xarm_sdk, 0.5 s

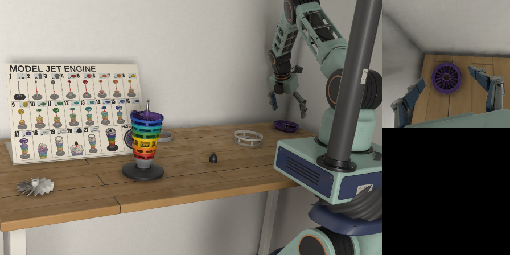R 641 -341 840, 16 -47 -87, -94 -33 1, 124. Base. Camera -768 911 1300, 83 -47 -30, -46 -88 10
arm.set_servo_cartesian([640.9, -340.6, 839.7, 179.6, -30.0, -70.4])
arm.set_gripper_position(764)
base.move(0.0, 0.0, 0.0)

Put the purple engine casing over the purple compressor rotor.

arm.set_servo_cartesian([644.2, -342.2, 830.2, 180.2, -30.3, -70.8])
base.move(-0.1, 0.2, 0.0)
